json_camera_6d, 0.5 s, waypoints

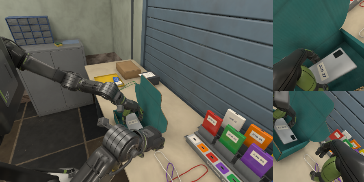R 40 204 515, 9 76 64, 66 -53 53, 47, tips 15 16 124, 24 78 126, 6 77 125, -10 40 66, -21 39 59. L -22 152 746, -3 84 54, -92 19 -34, 66, tips 15 -7 124, 24 -88 126, 6 -88 125, -10 -43 56, -22 -42 51. Base. Camera 592, 2 -84 -55
{"right": {"position": [0.040, 0.204, 0.515], "rotation": [-0.746, -0.379, 0.547, 0.660, -0.527, 0.535], "gripper": 0.047, "thumb": [0.015, 0.016, 0.124], "index": [0.024, 0.078, 0.126], "middle": [0.006, 0.077, 0.125], "ring": [-0.010, 0.040, 0.066], "little": [-0.021, 0.039, 0.059]}, "left": {"position": [-0.022, 0.152, 0.746], "rotation": [0.385, 0.509, -0.770, -0.922, 0.186, -0.339], "gripper": 0.066, "thumb": [0.015, -0.007, 0.124], "index": [0.024, -0.088, 0.126], "middle": [0.006, -0.088, 0.125], "ring": [-0.010, -0.043, 0.056], "little": [-0.022, -0.042, 0.051]}, "base": [0.000, 0.000, 0.000]}

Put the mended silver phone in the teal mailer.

{"right": {"position": [0.040, 0.204, 0.515], "rotation": [-0.746, -0.380, 0.547, 0.660, -0.527, 0.535], "gripper": 0.047, "thumb": [0.015, 0.016, 0.124], "index": [0.024, 0.078, 0.126], "middle": [0.006, 0.078, 0.125], "ring": [-0.010, 0.040, 0.066], "little": [-0.021, 0.039, 0.059]}, "left": {"position": [-0.023, 0.186, 0.765], "rotation": [0.385, 0.507, -0.771, -0.923, 0.187, -0.337], "gripper": 0.051, "thumb": [0.017, -0.035, 0.121], "index": [0.023, -0.073, 0.125], "middle": [0.006, -0.074, 0.123], "ring": [-0.011, -0.042, 0.056], "little": [-0.021, -0.042, 0.051]}, "base": [0.000, 0.000, 0.000]}
